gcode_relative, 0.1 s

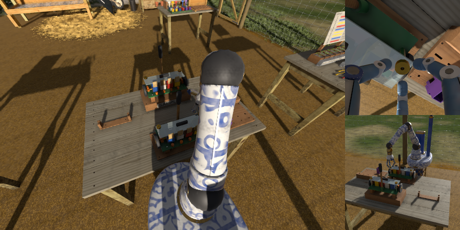R 446 -227 175, 0 0 -100, 9 -100 0, 40, tips 0 -28 147, 24 14 147, -24 14 146. Base. Camera 12 123 785, 60 -23 -77, -36 -93 0

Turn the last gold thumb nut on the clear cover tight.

G91 G1 X0.1 Y0.4 Z-3.3 A0.0 B0.0 C0.0 S31.3
M100 (thumb) 0.0 1.2 0.0
M100 (index) -1.0 -0.9 0.0
